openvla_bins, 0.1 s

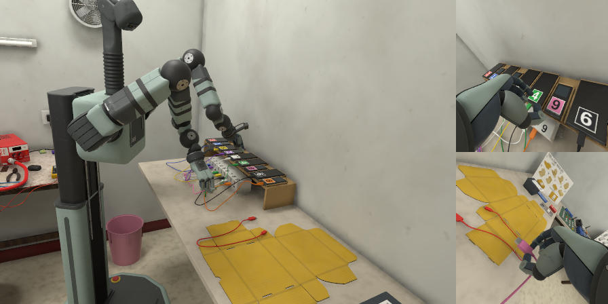R -74 143 1065, 3 92 39, 51 32 -80, 5, tips 16 26 90, 16 50 92, 6 38 53, -8 36 47. L 70 -4 1356, 43 87 26, -8 33 -94, 11, tips 15 -23 90, 15 -56 92, 5 -37 62, -9 -34 55. Base. Camera 647, 8 -94 -33

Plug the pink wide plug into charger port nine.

128 128 128 128 128 128 0 128 128 128 128 128 128 128 128 128 128 128 128 128 128 128 128 128 128 36 128 128 128 128 128 128 128 128 128 128 128 128 126 125 116
